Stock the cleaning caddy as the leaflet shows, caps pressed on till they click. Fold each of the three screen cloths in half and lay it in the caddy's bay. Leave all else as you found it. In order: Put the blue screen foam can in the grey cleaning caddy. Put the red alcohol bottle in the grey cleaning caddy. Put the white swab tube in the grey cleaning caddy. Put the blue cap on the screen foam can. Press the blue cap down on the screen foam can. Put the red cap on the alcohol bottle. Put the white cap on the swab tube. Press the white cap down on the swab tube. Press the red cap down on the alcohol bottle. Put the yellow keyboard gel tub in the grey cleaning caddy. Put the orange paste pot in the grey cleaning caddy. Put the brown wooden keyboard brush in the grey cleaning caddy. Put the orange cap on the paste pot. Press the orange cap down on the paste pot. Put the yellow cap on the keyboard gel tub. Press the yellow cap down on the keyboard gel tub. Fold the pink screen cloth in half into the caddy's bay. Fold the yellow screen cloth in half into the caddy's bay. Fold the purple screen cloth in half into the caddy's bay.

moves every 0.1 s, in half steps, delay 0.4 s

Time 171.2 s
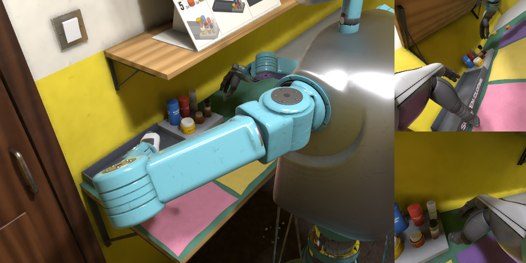C537 R512675539443582499494497600045t515517625i521577625m504577625e610660523 L455675453497593537509537408096t515512623i521394624m504394625e465604351

R563510545508486481500t500498500i500501500m500502500
R560510548508484477500t500494500i500506500m500506500
R560512548509482475500t500498500i500502500m500502500e547436529
R558510548509482475500t500494500i500506500m500506500e545434525
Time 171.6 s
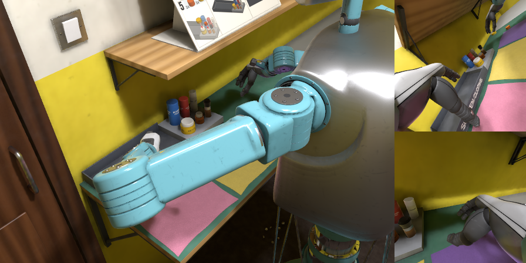C537 R528676548446584498491497600053t515513625i521581625m504581625e627654528 L455675453497593537509537408096t515512623i521394624m504394625e465604351

R558510548509482475500t500497500i500502500m500502500e540438520
R557510546509484475500t500494500i500506500m500506500e536442516
R559512546510484477500t500497500i500503500m500503500
R558512548510482477500t500494500i500506500m500506500
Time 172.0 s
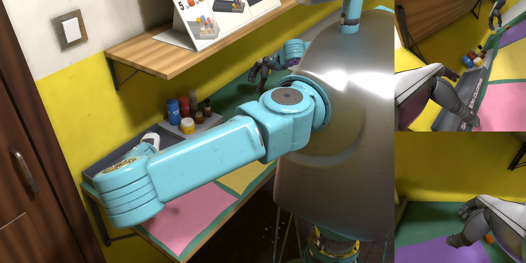C537 R541679557460592498479493598062t515508625i521586625m504586626e639642534 L455675453497593537509537408096t515512623i521394624m504394625e465604351

R557512546509482475500t500497500i500503500m500503500
R553510541508484477500t500495500i500505500m500505500
R544510535508488481500
R531508525507490487500t500497500m500503500
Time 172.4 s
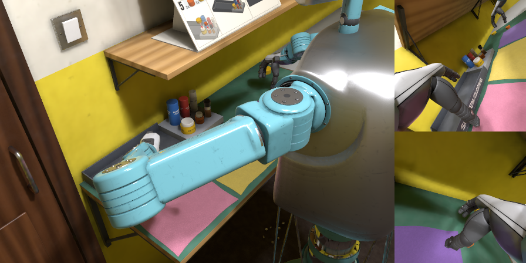C537 R554681567477597501466491594072t515503625i521590625m504590626e647629537 L455675453497593537509537408096t515512623i521394624m504394625e465604351

R520504516503494492500
R511502509
R504500504500500498500
R500500500
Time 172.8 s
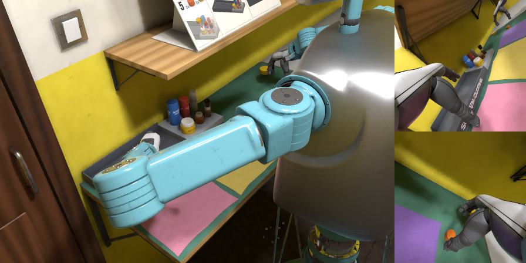C537 R566684576492600505454492588082t515498625i521595625m504595626e651621538 L455675453497593537509537408096t515512623i521394624m504394625e465604351

hold
hold
hold
hold
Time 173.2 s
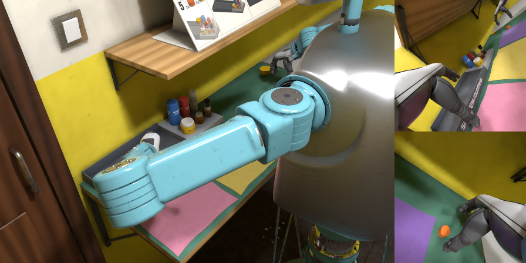C537 R569684578496600506451493587085t515497625i521596625m504597626e652619538 L455675453497593537509537408096t515512623i521394624m504394625e465604351

Rt501499500i499502500m500494499
Rt500496500i497505500m500472492
Rt500493499i495507499m501456474
Rt500493498i495507498m502455455
Rm502473461
Rt500497499
hold
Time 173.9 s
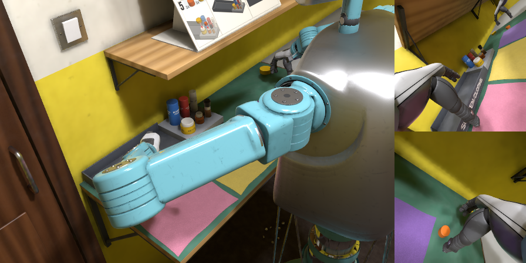C537 R569684578497600506451493587083t515495625i520599625m504588624e652619538 L455675453497593537509537408096t515512623i521394624m504394625e465604351

Rt500499500m500500495
hold
hold
hold
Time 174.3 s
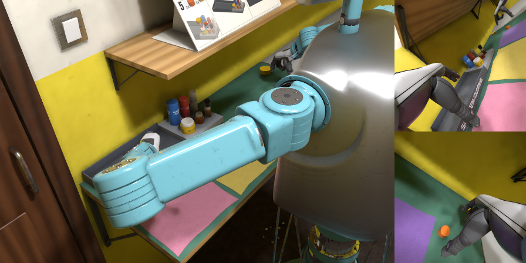C537 R569684578496600506451493587071t515489623i516605624m506544580e652619538 L455675453497593537509537408096t515512623i521394624m504394625e465604351

Rm500500499
hold
hold
hold
hold
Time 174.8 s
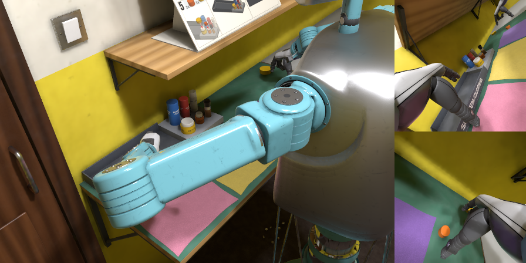C537 R569684578496600506451493587072t515488623i516606623m506544574e652619538 L455675453497593537509537408096t515512623i521394624m504394625e465604351

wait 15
R500502500t500502501i499498501
R500504500
R500506500i500497501
R500508500t500503501i500496501
R500510500t500505501i500496501
R500512500t500510502i500493502m500500498
R500512500t500504500i500496500m500499500
R500512500t500501500i500496501
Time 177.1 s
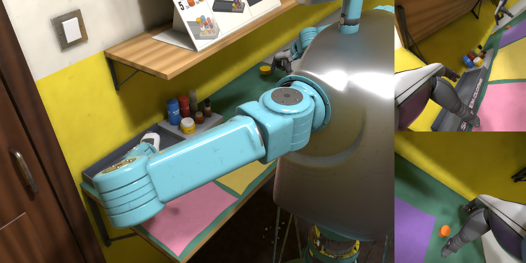C537 R569685578496600506451493587069t515490624i515604624m506544574e652619538 L455675453497593537509537408096t515512623i521394624m504394625e465604351

R500512500t500503501i500494501m500500499
R500512500t500502500i500498500m500501500
R500512500
R500512498t500503499i500498499m500500501
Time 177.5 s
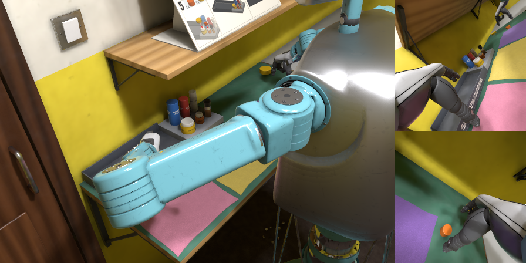C537 R569687578496600506451493587058t515498625i515597626m506544573e651621538 L455675453497593537509537408096t515512623i521394624m504394625e465604351

R500512500t500506499i500499499
R500512500t500504499i500496499
R500512500t500503500i500497500
R500512500t500504500i500495500
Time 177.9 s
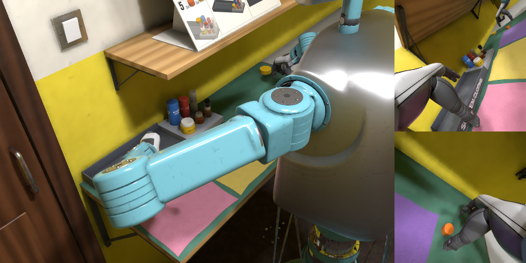C537 R569690578497600506451493587054t515499625i515593626m506544573e651622538 L455675453497593537509537408096t515512623i521394624m504394625e465604351

R500514500t500505500i500494500
R500514500
R500516500t500504500i500495500
R500518500t500504500i500495500
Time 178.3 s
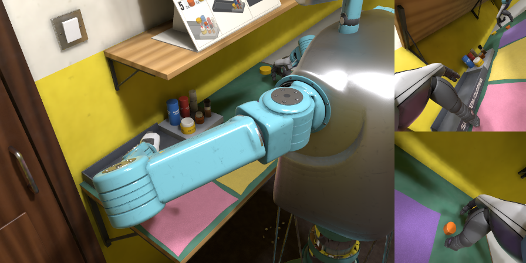C537 R569692578497600506451493587048t515504624i515590625m506544574e651624537 L455675453497593537509537408096t515512623i521394624m504394625e465604351

R500518500t500504500i500495500
R500516500t500504500i500495500
R500512500t500503500
Rt500503500
